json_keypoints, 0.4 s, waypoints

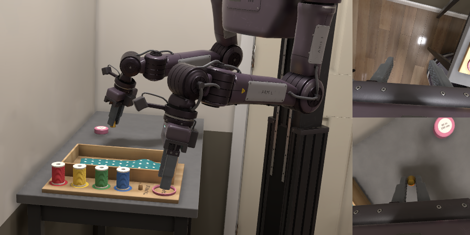R 374 -339 86, 16 -25 -95, -83 -55 0, 17. L 480 279 137, 20 0 -98, -38 -92 -8, 70. Base. Camera 906 1138 522, -44 -86 -26, -89 45 6
{"right": {"points": [354.2, -309.5, 200.7, 389.3, -329.1, 86.1, 358.3, -349.6, 86.1]}, "left": {"points": [456.2, 278.2, 254.6, 463.2, 237.0, 133.4, 497.3, 320.3, 140.7]}, "base": [0.0, 0.0, 0.000]}

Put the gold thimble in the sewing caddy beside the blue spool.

{"right": {"points": [369.6, -172.8, 200.5, 406.9, -181.7, 85.9, 389.3, -205.5, 85.8]}, "left": {"points": [456.3, 278.2, 254.6, 463.2, 237.1, 133.3, 497.3, 320.4, 140.7]}}
